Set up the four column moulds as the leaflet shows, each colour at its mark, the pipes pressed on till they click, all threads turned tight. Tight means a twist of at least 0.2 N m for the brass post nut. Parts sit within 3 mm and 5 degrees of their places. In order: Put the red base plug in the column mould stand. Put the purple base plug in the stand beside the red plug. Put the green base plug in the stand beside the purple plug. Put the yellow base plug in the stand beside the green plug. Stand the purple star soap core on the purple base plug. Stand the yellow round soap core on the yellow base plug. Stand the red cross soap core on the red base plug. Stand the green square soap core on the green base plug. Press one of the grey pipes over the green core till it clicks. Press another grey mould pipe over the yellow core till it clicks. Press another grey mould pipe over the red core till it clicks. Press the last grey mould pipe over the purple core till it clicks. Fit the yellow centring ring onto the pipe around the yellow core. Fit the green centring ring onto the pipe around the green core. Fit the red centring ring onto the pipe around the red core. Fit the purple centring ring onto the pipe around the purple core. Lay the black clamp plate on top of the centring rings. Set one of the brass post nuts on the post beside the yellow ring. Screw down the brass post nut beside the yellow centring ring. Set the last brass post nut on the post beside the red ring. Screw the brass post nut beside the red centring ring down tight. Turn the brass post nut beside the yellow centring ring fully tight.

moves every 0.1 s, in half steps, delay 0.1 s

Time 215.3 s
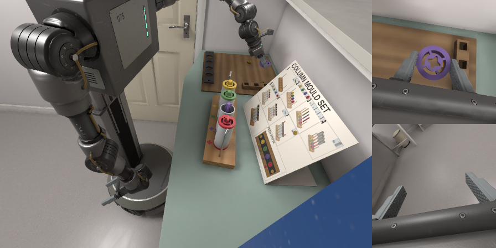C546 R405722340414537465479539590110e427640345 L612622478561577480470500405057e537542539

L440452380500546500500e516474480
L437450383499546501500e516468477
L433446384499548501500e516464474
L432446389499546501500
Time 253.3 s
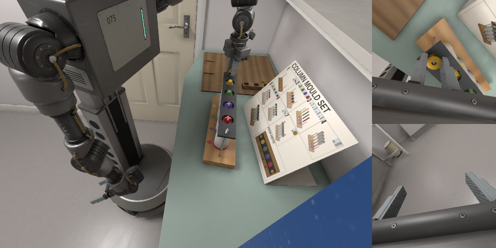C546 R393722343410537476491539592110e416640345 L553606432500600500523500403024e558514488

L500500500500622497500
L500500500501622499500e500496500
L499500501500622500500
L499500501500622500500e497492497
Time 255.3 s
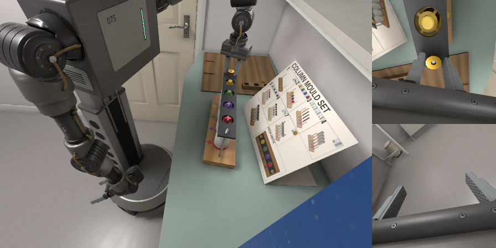C546 R393722343410537476491539592110e416640345 L553606432500600500406500535033e557512488

L500500500500380500500
L500500500500378500500
L500500500500378500500e500502503
L500500500500378500500
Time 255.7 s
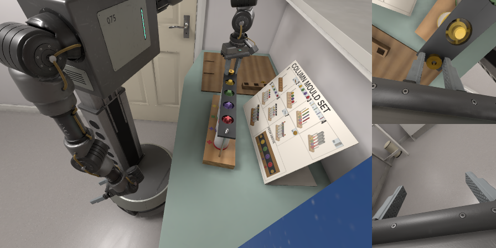C546 R393722343410537476491539592110e416640345 L553606432500600500412500452033e557513488

L500498500500380500500
L500500500500378500500e501502501
L500500500500378500500
L500500500500378500500
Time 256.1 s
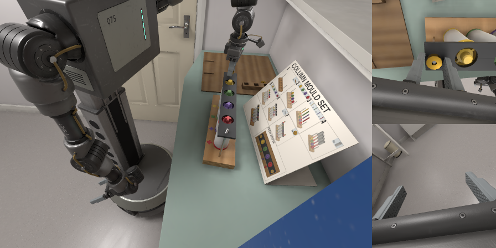C546 R393722343410537476491539592110e416640345 L553606432500600500479500402033e558513488

L500500500500378500500e501502501
L500500500500380500500
L499498499500380500500
L499500499500378500500e501504501
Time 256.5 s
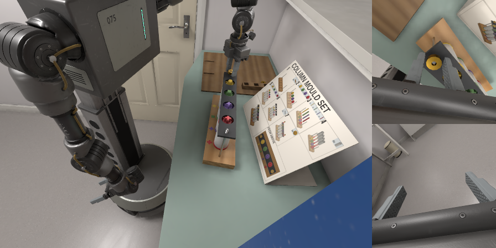C546 R393722343410537476491539592110e416640345 L553606432500600500560500420033e558514488

L500500500500378500500
L500500500500378500500
L500500500500378500500e502502504
L499500501500378500500
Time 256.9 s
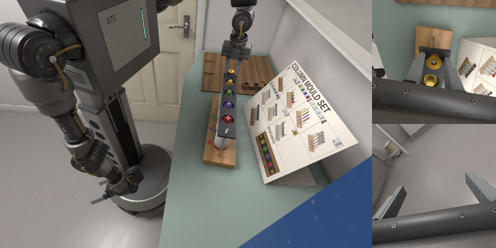C546 R393722343410537476491539592110e416640345 L553606432500600500600500493033e558515489

L500498500500386500489
L500500500500426500500e500500500
L500500500
hold
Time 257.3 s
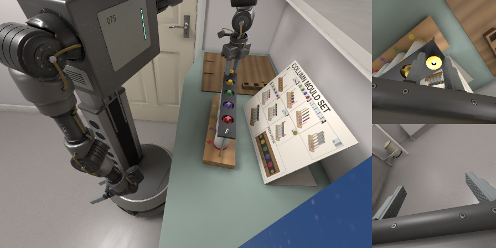C546 R393722343410537476491539592110e415640345 L553606432500600500584500555026e558515488

L500498500500500500496
hold
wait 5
L500496500500548500500
L500496500500596500500
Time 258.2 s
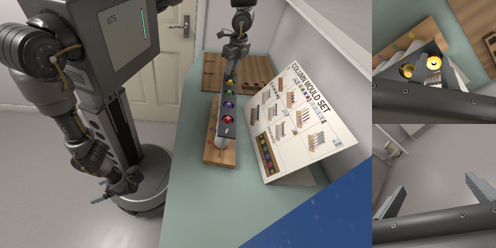C546 R393722343410537476491539592110e415640345 L553606432500600500589500546024e558515488

L500496500500620500500e497492500
L500496500500622500500
L500496500500620500500
L500496500500622500500e499494499
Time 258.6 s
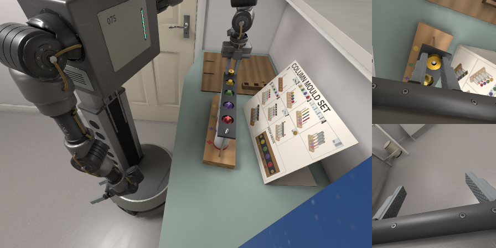C546 R393722343410537476491539592110e415640345 L553606432500600500596500474024e558515489

L500496500500622500500
L499496499500620500500
L499496499500620500500e497492497
L500496500500622500500
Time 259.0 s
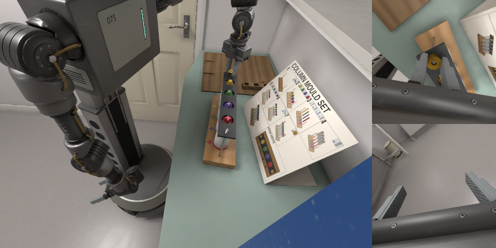C546 R393722343410537476491539592110e416640345 L553606432500600500544500410024e558514488

L500496500500622500500
L499496501500622500500e497492500
L499496501499622499500
L499496501500622500500
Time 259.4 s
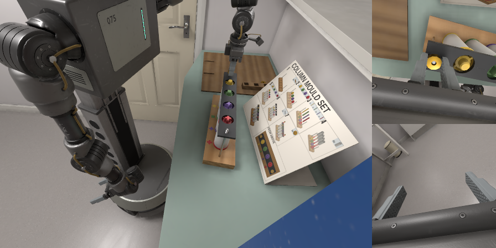C546 R393722343410537476491539592110e416640345 L553607432500600500461500408024e557513488

L499496501500622500500e497494497
L500496500500622500500
L500496500501622499500
L500498500499620499500e496492499
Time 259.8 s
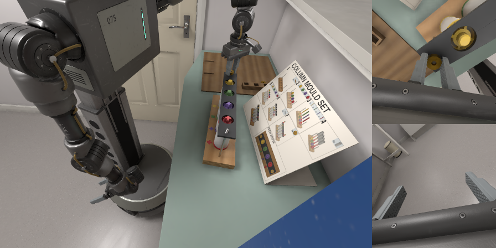C546 R393722343410537476491539592110e416640345 L553607432500600500405500470024e557513488

L500498500500622500500
L499498501500622500500
L499496501500622500500
L500496500500612500510e497492497
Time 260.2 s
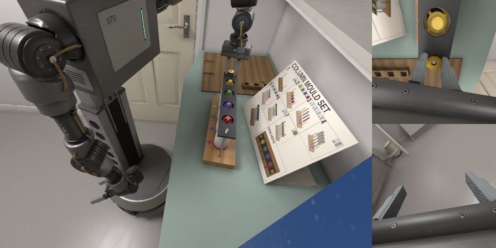C546 R393722343410537476491539592110e415640345 L553607432500600500415500553024e557512488

L500496500500574500509
L500496500499530499500
hold
L500502500500492500500
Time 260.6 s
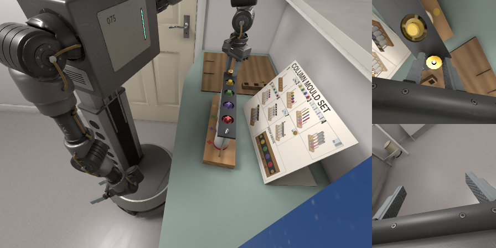C546 R393722343410537476491539592110e416640345 L553606432500600499445501584033e557511488

L500502500501452501500
L499500501500408500500
L499500501500384500500e500502500
L499500501500380500500
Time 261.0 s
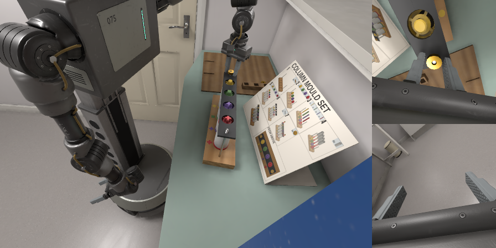C546 R393722343410537476491539592110e416640345 L553606432500600500416500554033e557512488

L500500500500378500500
L500500500500378500500
L500500500500378500500e500500500
L500500500500380500500
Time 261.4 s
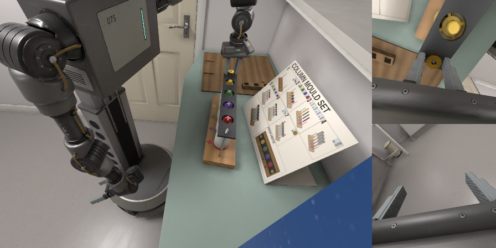C546 R393722343410537476491539592110e415640345 L553606432500600500404500471033e557513488

L499498499500380500500
L499500499500378500500e503504503
L500500500500378500500
L500500500500378500500
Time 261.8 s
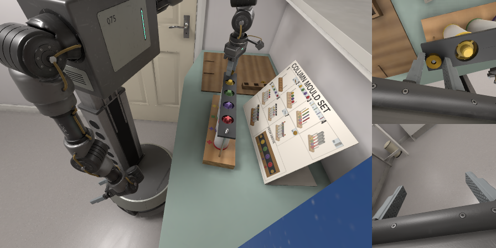C546 R393722343410537476491539592110e416640345 L553606432500600500459500409033e558513488

L500500500500378500500e500500503
L500500500500378500500
L500498500500378500500
L500498500500380500500e501502501
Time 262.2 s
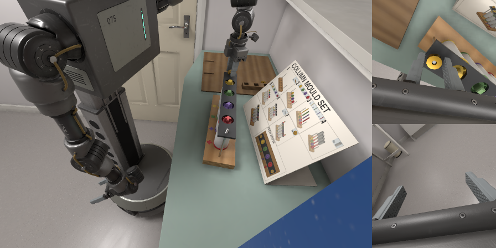C546 R393722343410537476491539592110e415640345 L553606432500600500551500414033e558514488

L500500500500378500500
L500500500500378500500
L500500500500378500500e500502503
L500500500500380500500
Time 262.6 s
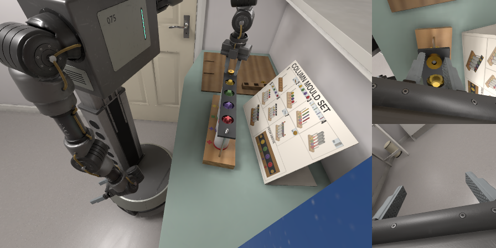C546 R393722343410537476491539592110e416640345 L553606432500600500598500482033e558515488

L500500500500378500500
L499500499500386500489e503504503
L500500500500426500500
hold
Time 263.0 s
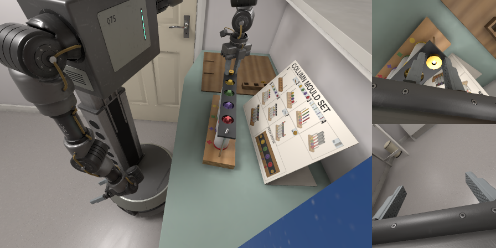C546 R393722343410537476491539592110e416640345 L553606432500600500587500550026e558516488

L500500500500496500495
hold
hold
L500500500500508500500
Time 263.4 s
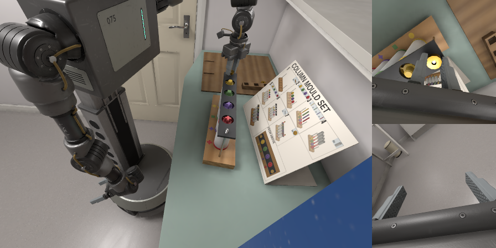C546 R393722343410537476491539592110e416640345 L553606432500600500584500555024e558516488

L500500500500548500500
L500500500500592500500e499494501
L500500500500616500500
L500500500500620500500
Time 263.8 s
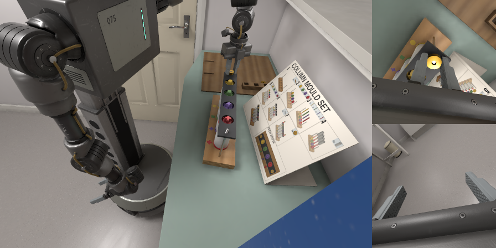C546 R393722343410537476491539592110e416640345 L553606432500600500600500495024e558515488

L500500500500620500500e499494501
L500500500500622500500
L500500500500620500500
L500500500500622500500e499496499
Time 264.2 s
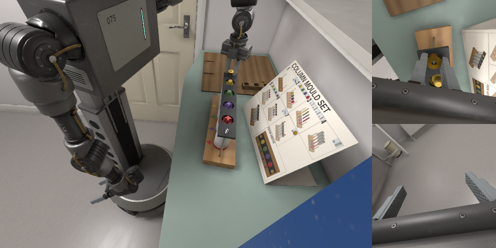C546 R393722343410537476491539592110e416640345 L553606432500600500570500428024e558515488

L500500500500622500500
L500500500500622500500
L500500500500622500500e497494497
L500500500500622500500
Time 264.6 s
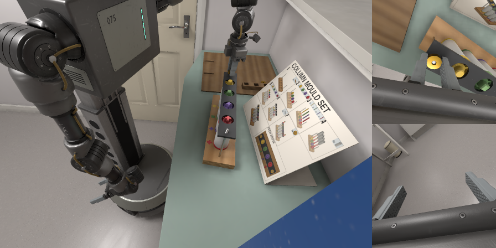C546 R393722343410537476491539592110e416640345 L553606432500600500491500400024e558514488

L500500500500620500500
L499500501500620500500
L499500501500620500500e497492497
L499500501500622500500
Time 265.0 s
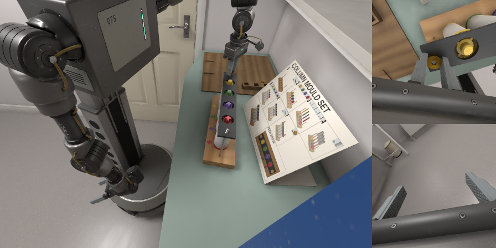C546 R393722343410537476491539592110e415640345 L553606432500600500419500441024e557513488

L500500500501622499500
L500500500500622500500
L500500500500622500500e499492499
L500500500499622499500
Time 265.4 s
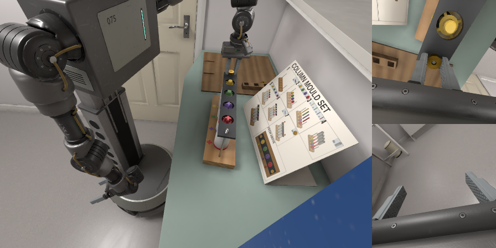C546 R393722343410537476491539592110e415640345 L553606432500600500403500523024e557512487

L500500500500620500500
L500500500500614500510
L500500500500576500509e499494499
hold
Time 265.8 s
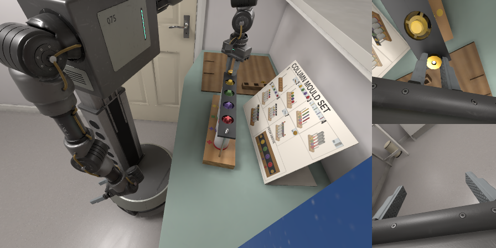C546 R393722343410537476491539592110e416640345 L553607432500600500443500582033e557512487

hold
hold
hold
L500500500500452500500
L500500500500406500500
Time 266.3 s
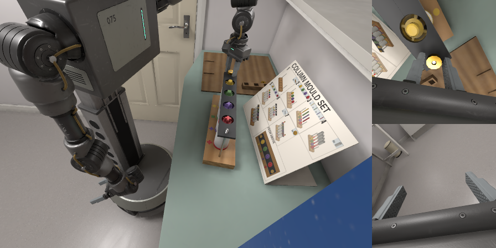C546 R393722343410537476491539592110e416640345 L553606432500600500443500582033e557511487

L500500500500380500500e500502503
L499500501500380500500
L499500501500378500500
L500500500500378500500e501502501
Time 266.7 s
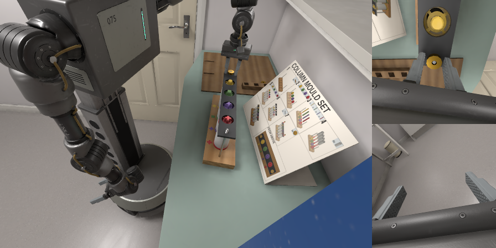C546 R393722343410537476491539592110e415640345 L553607432500600500401500515033e557512488

L500500500500378500500
L499500499500380500500
L499500499500380500500
L500500500500378500500e500500500
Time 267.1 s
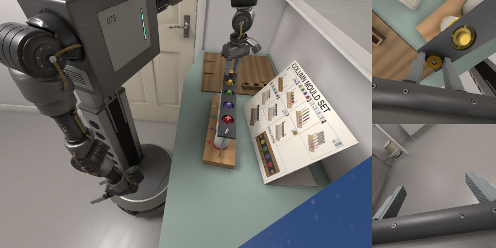C546 R393722343410537476491539592110e416640345 L553607432500600500424500435033e558514488

L500498500500378500500
L500498500500378500500
L500500500500380500500
L500500500500378500500e500500500
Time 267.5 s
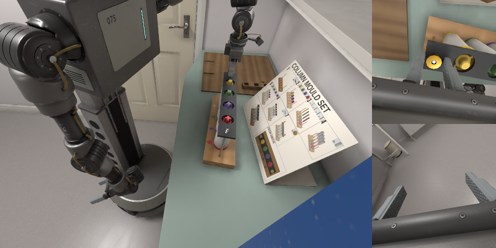C546 R393722343410537476491539592110e416640345 L553606432500600500500500400033e558514488

L500500500500378500500
L500500500500380500500
L500500500500378500500e501504501
L500500500500378500500
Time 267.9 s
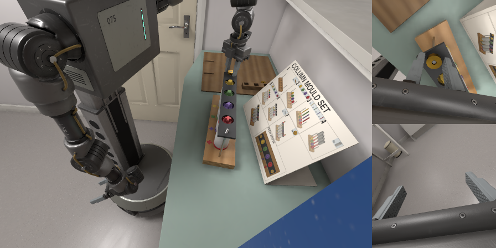C546 R393722343410537476491539592110e415640345 L553606432500600500576500435033e558515488

L500500500500380500500
L500500500499378501500e500502500
L500500500499378501500
L500500500500386500489
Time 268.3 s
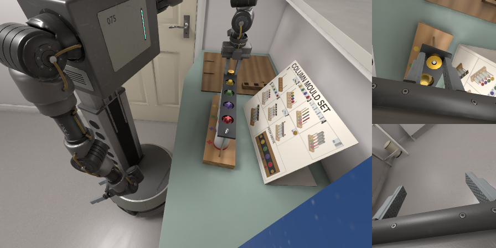C546 R393722343410537476491539592110e416640345 L553606432500600500599500515033e558515489

L499500501500426500500
hold
hold
L500500500500500500496
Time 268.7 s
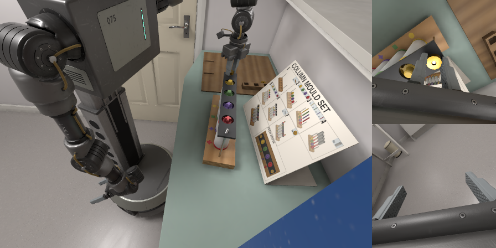C546 R393722343410537476491539592110e416640345 L553607432500600500584500555024e558516489

hold
L500500500500508500500
L500500500500548500500e499494499
L500500500500592500500
L500500500500616500500
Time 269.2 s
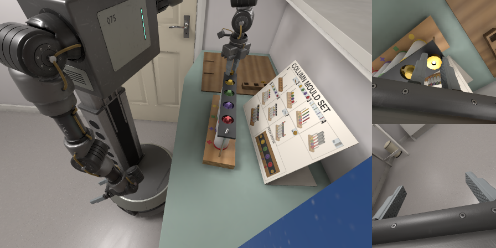C546 R393722343410537476491539592110e416640345 L553607432500600500593500536024e558515489

L499500499500620500500e497494497
L499500499500620500500
L499500499500622500500
L499500499501622499500
